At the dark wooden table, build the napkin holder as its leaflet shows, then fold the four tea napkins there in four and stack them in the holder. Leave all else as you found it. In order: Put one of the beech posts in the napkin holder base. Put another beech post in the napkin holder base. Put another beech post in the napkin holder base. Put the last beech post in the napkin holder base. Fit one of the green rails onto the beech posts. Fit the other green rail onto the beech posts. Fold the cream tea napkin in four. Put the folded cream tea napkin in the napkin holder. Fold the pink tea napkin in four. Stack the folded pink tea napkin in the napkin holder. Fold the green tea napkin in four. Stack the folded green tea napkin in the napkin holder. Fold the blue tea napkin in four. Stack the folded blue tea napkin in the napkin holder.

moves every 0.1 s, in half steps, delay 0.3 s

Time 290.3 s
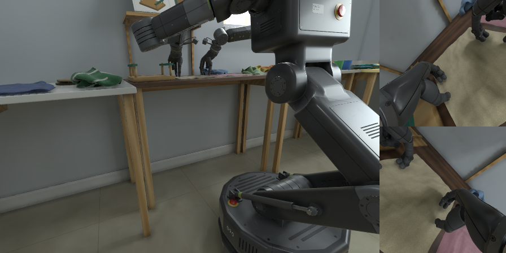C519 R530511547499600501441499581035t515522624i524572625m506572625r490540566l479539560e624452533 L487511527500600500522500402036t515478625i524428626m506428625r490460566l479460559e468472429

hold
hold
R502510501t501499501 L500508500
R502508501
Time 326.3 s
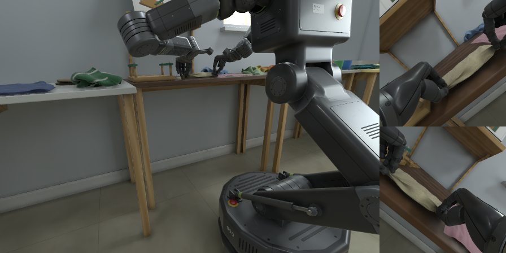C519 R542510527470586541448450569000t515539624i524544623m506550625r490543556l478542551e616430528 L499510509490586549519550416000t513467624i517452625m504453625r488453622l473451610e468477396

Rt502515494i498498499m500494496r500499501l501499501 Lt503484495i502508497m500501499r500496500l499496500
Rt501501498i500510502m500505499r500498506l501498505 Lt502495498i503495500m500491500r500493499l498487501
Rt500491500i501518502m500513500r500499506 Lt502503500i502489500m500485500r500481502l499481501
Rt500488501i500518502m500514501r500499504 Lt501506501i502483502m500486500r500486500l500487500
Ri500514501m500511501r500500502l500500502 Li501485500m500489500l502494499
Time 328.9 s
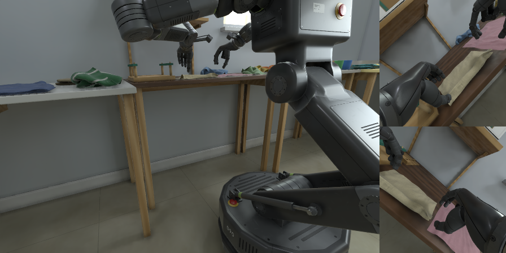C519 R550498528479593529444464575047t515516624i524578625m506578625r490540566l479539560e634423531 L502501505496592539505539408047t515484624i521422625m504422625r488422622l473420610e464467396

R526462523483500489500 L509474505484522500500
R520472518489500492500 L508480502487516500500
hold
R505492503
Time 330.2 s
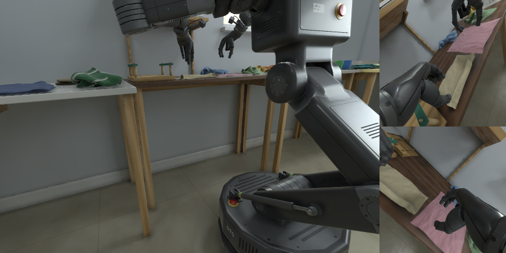C519 R558486536491599511441486580047t515516624i524578625m506578625r490540566l479539560e649411527 L505493507504598520478520404047t515484624i521422625m504422625r488422622l473420610e463463404

L514506524493532505500
L514504524493534505500
L514506524493534505500
L514506524493532505500
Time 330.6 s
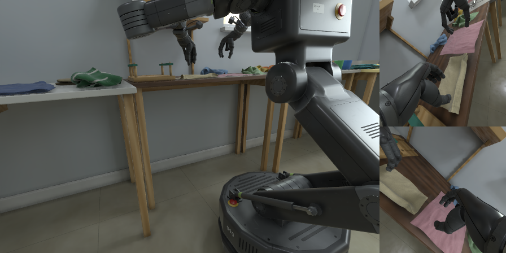C519 R558487536491599511441486580047t515516624i524578625m506578625r490540566l479539560e649411527 L506495511504599514460514410047t515484624i521422625m504422625r488422622l473420610e463465412

L514506524493532505500
L514506524493534505500
L514508521492534507500
L514508521492532507500e514496553
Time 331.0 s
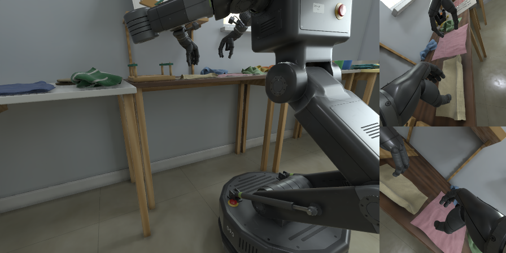C519 R558487536491599511441486580047t515516624i524578625m506578625r490540566l479539560e649411527 L509496515504600508441509420047t515484624i521422625m504422625r488422622l473420610e465467421

L514510521493532505500
L512514520495532504500
L514524521496532503500
L513538523498530504500
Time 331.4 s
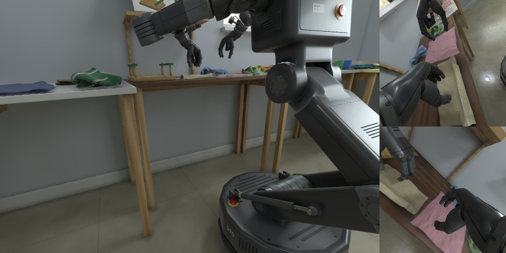C519 R558487536491599511441486580047t515516624i524578625m506578625r490540566l479539560e649411527 L511498520501600502424502435047t515484624i521422625m504422625r488422622l473420610e468467432

L514542521499526502500
L510538515500522500500
L507524508500514500500
hold
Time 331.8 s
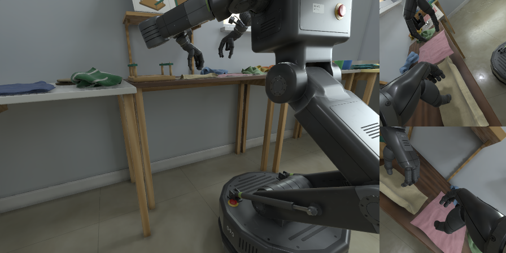C519 R558487536491599511441486580047t515516624i524578625m506578625r490540566l479539560e649411527 L513504524499600500413499451047t515484624i521422625m504422625r488422622l473420610e471469441

hold
hold
hold
L502498501
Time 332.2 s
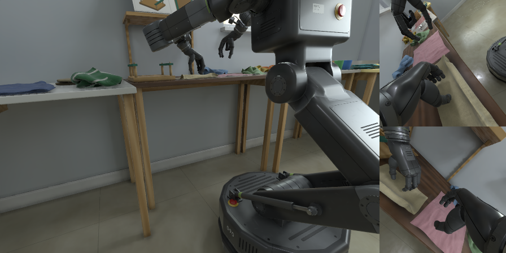C519 R558487536491599511441486580047t515516624i524578625m506578625r490540566l479539560e649411527 L514508526499600499409499459047t515484624i521422625m504422625r488422622l473420610e474471445

L502502501
L503508499
L501516498
L501522498
L501524498
L501522498
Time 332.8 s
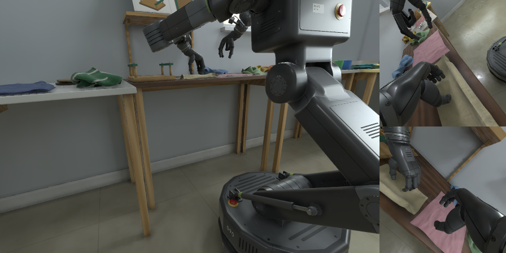C519 R558487536491599511441486580047t515516624i524578625m506578625r490540566l479539560e649411527 L514510526499600499409499459047t515484624i521422625m504422625r488422622l473420610e474471445

L501516498
L501514498
L501512498
L501510498499500502500m500499501
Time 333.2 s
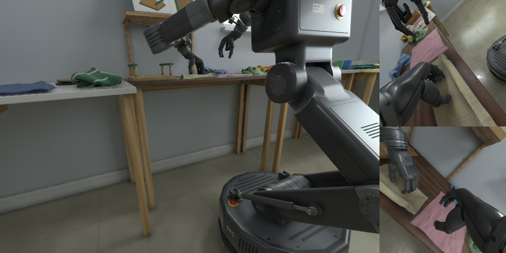C519 R558486536491599511441486580047t515516624i524578625m506578625r490540566l479539560e649411527 L514513526500600500409500459047t515484624i521423625m504423625r488422622l473420610e475473444

L499508497i500499501
Lt500499500
L499506497m500498501
Lt500499500
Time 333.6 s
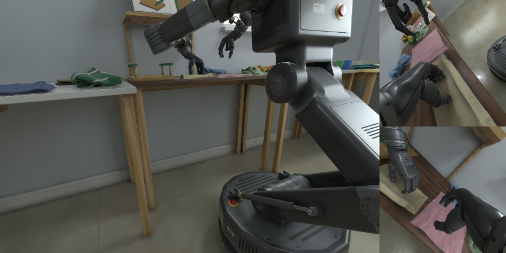C519 R558487536491599511441486580047t515516624i524578625m506578625r490540566l479539560e649411527 L514513526500600500409500459047t515485624i521423625m504423625r488422622l473420610e475474444

Lm500498501
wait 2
L501508498499500502500i500498500
L501506498500500500500m500497501
hold
L501508498500500500500i499498500
hold
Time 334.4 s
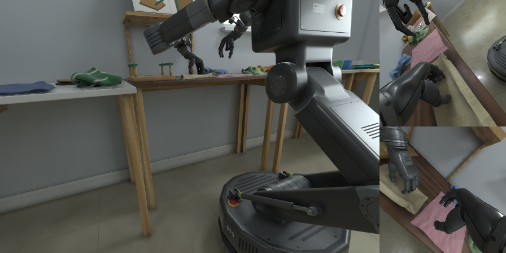C519 R558487536491599511441486580047t515516624i524578625m506578625r490540566l479539560e649411527 L514513526500600500409500459046t515484624i521423626m504423625r488422622l473420610e475474444

L501506498
hold
Li501500500
Lm500497500
Li500501500
hold
Lt499497500i500503500m500502500r500503500l500501500
Lt500495500i500505500m500504500r500505500l500503500
Lm500505500r500505500
Li500505500m500505500r500505500l500503500
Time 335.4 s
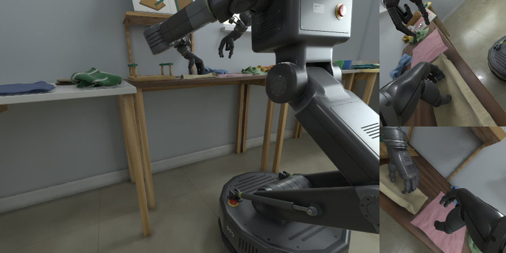C519 R558487536491599511441486580047t515516624i524578625m506578625r490540566l479539560e649411527 L514513526500600501409501459048t515484624i521421625m504421625r488422622l473420610e475474444

Lt500496500i500505500m500505500r500505500l500503500
Lt500496500i500505500m500505500r500505500l500503500
L502508496t500495500i500505500m500505500r500506500l500503500
Lt500495500i500506500m500505500r500506500l500504500
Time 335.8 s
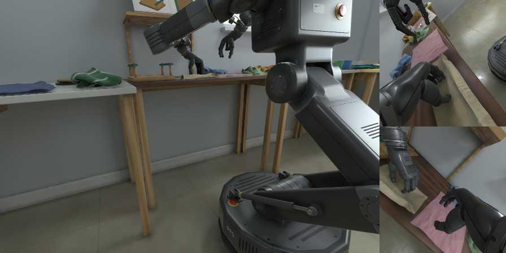C519 R558487536491599511441486580047t515516624i524578625m506578625r490540566l479539560e649411527 L514513526500600501409501459041t515482624i521426625m504427625r488428622l473424610e475474444

Lt500494500i500506500m500505500r500506500
L499508497i500506500m500505500r500506500l500504500
Lt501494500i500506500m500505500r500506500l500505500
L499506497t501493500i500506500m500505500r500506500l500505500
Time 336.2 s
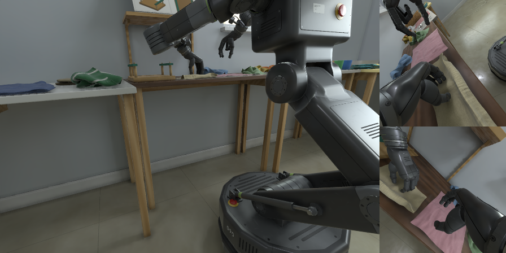C519 R558486536491599511441486580047t515516624i524578625m506578625r490540566l479539560e649411527 L514513526501600501409501459033t514479625i521431626m504433625r488436622l473428610e475474444

Lt501493500i500507500m500505500r500506500l500506500
Lt500493499i500507499m500505500r500506500l500506500
L500508496t500493499i500508499m500505500r500506500l500506500
Lt500494500i500507500m500505500r500506500l500506500
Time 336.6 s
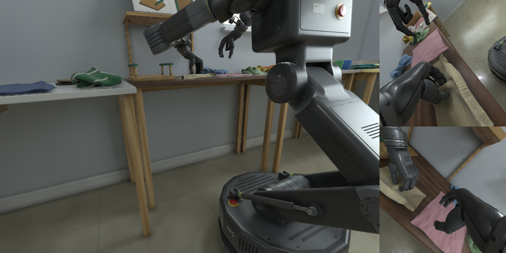C519 R558487536491599511441486580047t515516624i524578625m506578625r490540566l479539560e649411527 L514513526501600501409501459021t515474625i521436626m504439625r488443622l472434610e475474444

Lt500495500m500505500r500505499l500506500
Lt500494500i500505500m500505500l500506500
Lt500493499i500501499m500506499l500506499
Lt500492499m500506499l500506499
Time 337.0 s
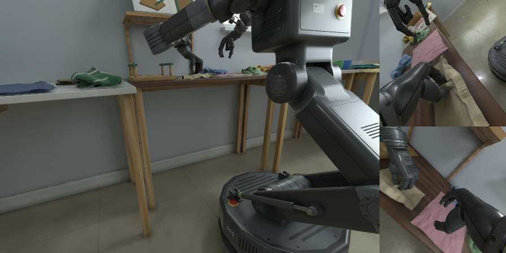C519 R558487536491599511441486580047t515516624i524578625m506578625r490540566l479539560e649411527 L514513526501600501409501459009t515468625i521444626m504445626r487450622l472442610e475474444

L497508496t501491497i500506498m500503498l501505500
Lt502483494i500511497m500505497
Lt502476491i499514495m501507496
Lt502477491i499513495
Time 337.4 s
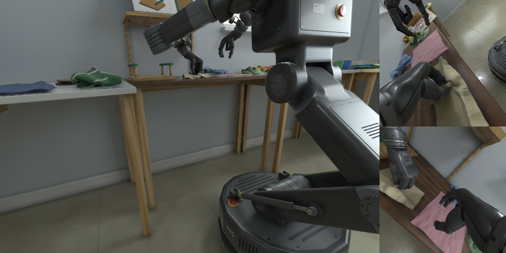C519 R558486536491599511441486580047t515516624i524578625m506578625r490540566l479539560e649411527 L514513526501600501409501459005t515467626i521445626m504447626r487453621l472449609e475474444

hold
hold
hold
hold
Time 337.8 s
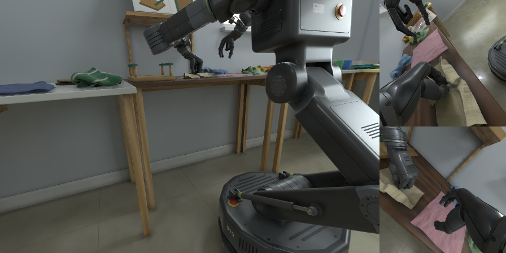C519 R558487536491599511441486580047t515516624i524578625m506578625r490540566l479539560e649411527 L514513526501600501409501459000t517464624i522449626m504447625r487453621l473451609e475474444

L500508496
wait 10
L500506496
hold
L500508496
hold
hold
L501494498
L500490496
L499480497
L502472496
L503462499i497512495
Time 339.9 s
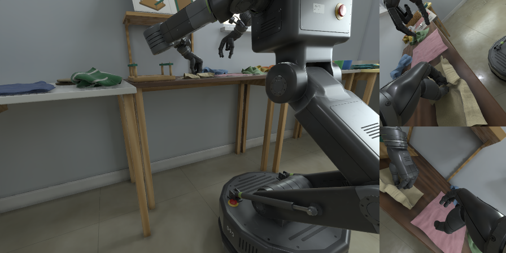C519 R558487536491599511441486580047t515516624i524578625m506578625r490540566l479539560e649411527 L514513526501600501409501459000t517463624i523449626m505448625r487453621l473451609e475474444

L503458499
L501456498
L501458498
L501472498
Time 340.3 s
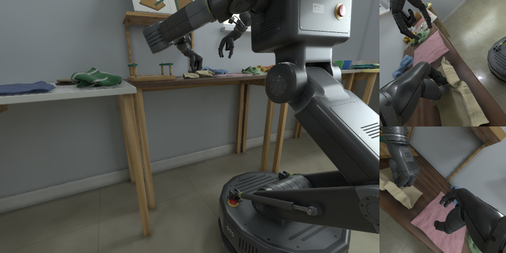C519 R558486536491599511441486580047t515516624i524578625m506578625r490540566l479539560e649411527 L514509526501600501409501459000t517462624i523449626m505449625r487453621l473451609e474472444

hold
L503496499
hold
hold
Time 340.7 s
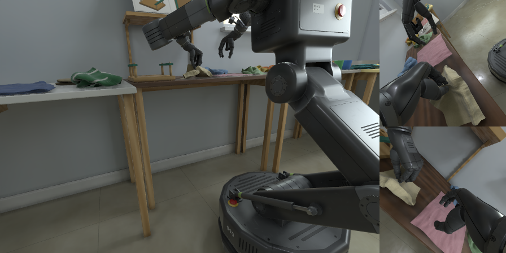C519 R558486536491599511441486580047t515516624i524578625m506578625r490540566l479539560e649411527 L514502526501600501409501459000t517462624i522448626m505450624r487453621l473451609e474469445

L501490498
L501478498
L503464499
L503454499
L503448499
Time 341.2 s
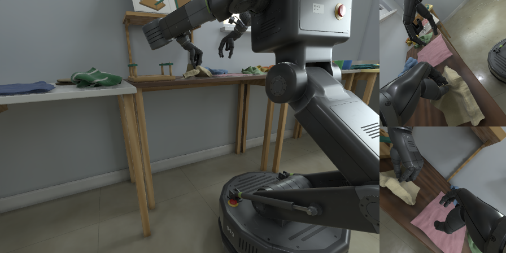C519 R558487536491599511441486580047t515516624i524578625m506578625r490540566l479539560e649411527 L514501526501600500409501459000t517462624i522448626m505450624r487453621l473451609e474469445

L501446498
L501448498
L500448500499498502500e499470511
L498450499499494502500e498470508
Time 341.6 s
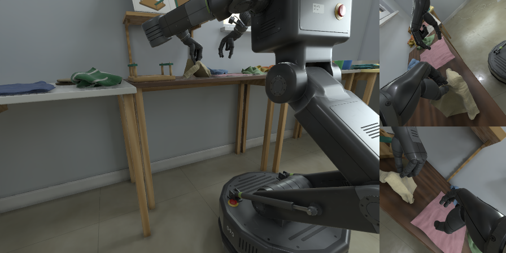C519 R558487536491599511441486580047t515516624i524578625m506578625r490540566l479539560e649411527 L514494526500600501409501459000t517462624i522448626m505450624r487453621l473451609e474466447

L495452497499490502500e496474500
L490458497500482500500e493480492
L489462496500476500500
L486466497500470500500
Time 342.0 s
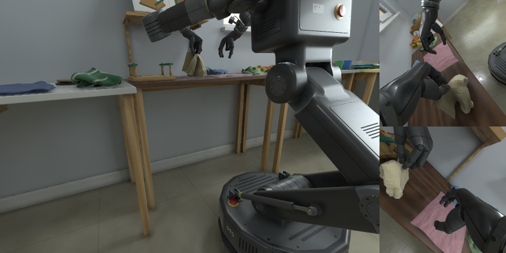C519 R558487536491599511441486580047t515516624i524578625m506578625r490540566l479539560e649411527 L513484526500600500409500458000t517462624i522448626m505450624r487453621l473451609e473461448

L486468497500470500500
L484468496500470500500
L484468496500470500500
L484468496500470500500
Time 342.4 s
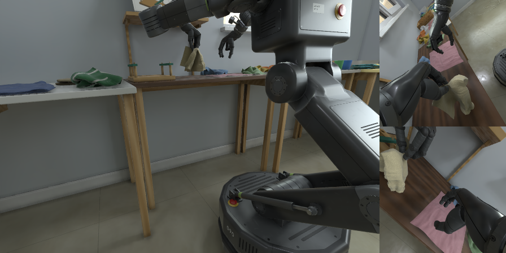C519 R558487536491599511441486580047t515516624i524578625m506578625r490540566l479539560e649411527 L511477525500600500416500445000t517462624i522448626m505450624r487453621l473451609e471457446

L484470496500470500500
L488474498500476500500
L492480498500482500500
L496488498
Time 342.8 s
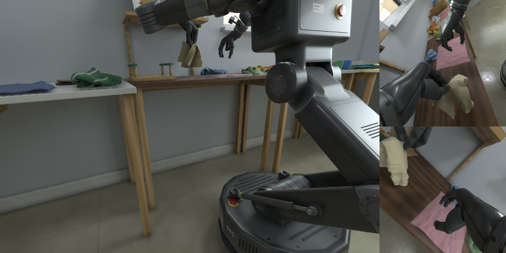C519 R558487536491599511441486580047t515516624i524578625m506578625r490540566l479539560e649411527 L508471525500600500429500430000t517462624i522448626m505450624r487453621l473451609e469455443

L499494497502496501500
hold
hold
L503498499500500500500
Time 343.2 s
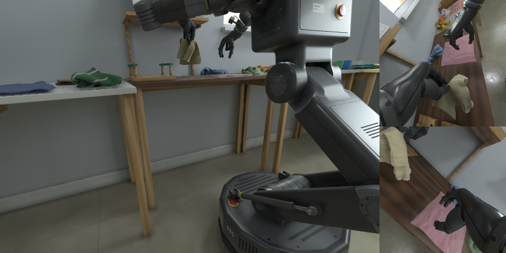C519 R558487536491599511441486580047t515516624i524578625m506578625r490540566l479539560e649411527 L505468525500600500439500421000t517462624i522448626m505450624r487453621l473451609e469453441

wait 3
L499494490500496500500
L495492479500490500500
L490490467500482500500
L486490458500478500500
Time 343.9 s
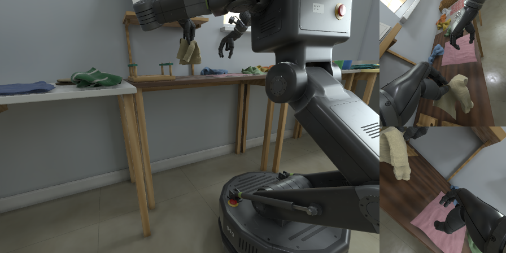C519 R558487536491599511441486580047t515516624i524578625m506578625r490540566l479539560e649411527 L505468525500600500439500421000t517462624i522448626m505450624r487453621l473451609e468453440

L484488455500476500500
L482488454500474500500
L484488455497474501500
L484488455497474501500
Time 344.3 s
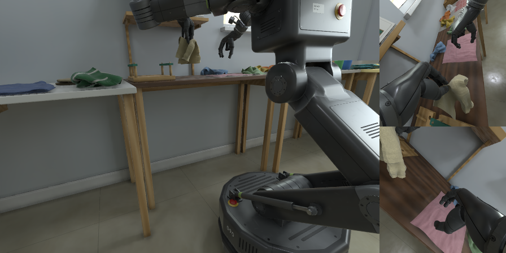C519 R558487536491599511441486580047t515516624i524578625m506578625r490540566l479539560e649411527 L504467520500600500447500415000t517462624i522448626m505450624r487453621l473451609e466453435

L485486453500476500500
L483486452500474500500
L482488454500474500500
L481488455499474502500
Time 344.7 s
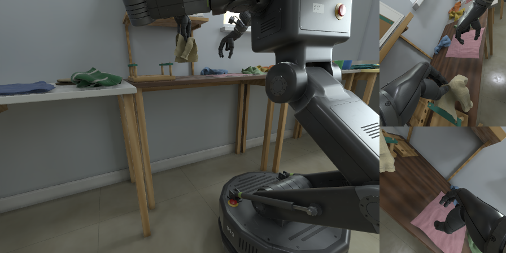C519 R558487536491599511441486580047t515516624i524578625m506578625r490540566l479539560e649411527 L500465511500600500462500408000t516462624i522448626m505450624r487453621l473451609e463451426

L480490457500476500500
L477492458498476499500
L471494457498474499500
L468496458499474502500
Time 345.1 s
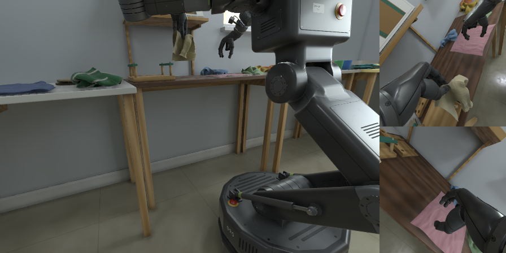C519 R558487536491599511441486580047t515516624i524578625m506578625r490540566l479539560e649411527 L496463502500600500478500402000t516462624i522448626m505450624r487453621l473451609e462450416

L465498460499476502500
L461500463500476500500
L458502464500476500500
L457504465500476500500
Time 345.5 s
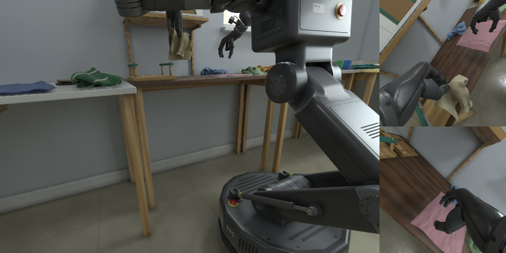C519 R558487536491599511441486580047t515516624i524578625m506578625r490540566l479539560e649411527 L491462494500600500495500400000t516462624i522448626m505450624r487453621l473451609e461449406

L459504466499478502500
L458502468500478500500
L459502466500478500500m500505498
L457502465500476500500
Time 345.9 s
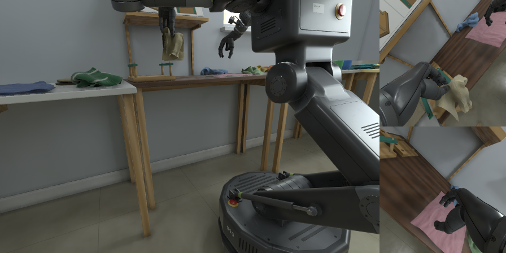C519 R558487536491599511441486580047t515516624i524578625m506578625r490540566l479539560e649411527 L483463487500600500511500401000t516462624i522448626m505450624r487453621l473451609e462448396

L460504469499476502500
L461506472499476502500t501479492
L467512477500478500500
L470518479500480500500
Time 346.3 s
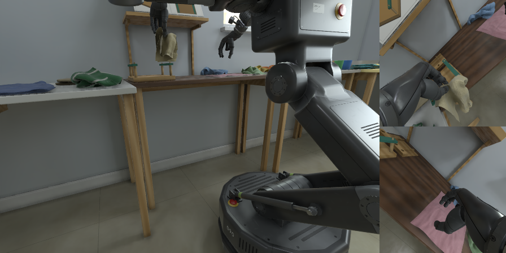C519 R558487536491599511441486580047t515516624i524578625m506578625r490540566l479539560e649411527 L474464481501600500525499403000t516462624i522448626m504450625r487453621l473451609e464447388

L475528487i498514494
L479538493499494502500
L485548503
L491548509i499515494
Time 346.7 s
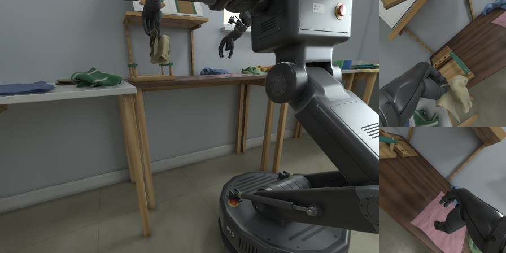C519 R558487536491599511441486580047t515516624i524578625m506578625r490540566l479539560e649411527 L467467477501600500539499408000t516461624i522447626m504450625r487453621l473451609e466446382

L497542510
L499530506
L501516503m500505497
L503504499
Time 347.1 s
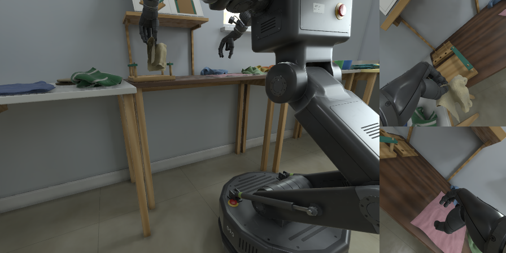C519 R558487536491599511441486580047t515516624i524578625m506578625r490540566l479539560e649411527 L463475477500600499541499409000t516461624i521447626m504450625r487453621l473451609e467446379

hold
Lm501505498
hold
hold
